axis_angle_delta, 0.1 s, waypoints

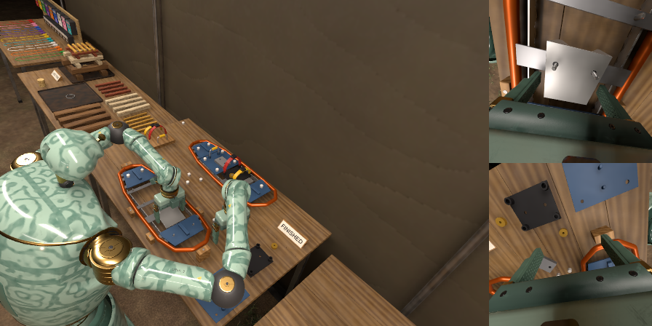R 480 -342 953, -1 0 -100, -96 27 1, 106. L 438 -61 858, 0 1 -100, 99 -13 -1, 102. Base. Camera -77 -744 1829, 64 45 -62, 65 -75 12

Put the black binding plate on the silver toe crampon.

right position: 0.5 -0.7 -0.8; rotation: 0.01 -0.03 1.00 7.8
left position: 0.2 0.3 2.0; rotation: -0.82 -0.43 0.37 0.7
base: 0.0 0.0 0.0
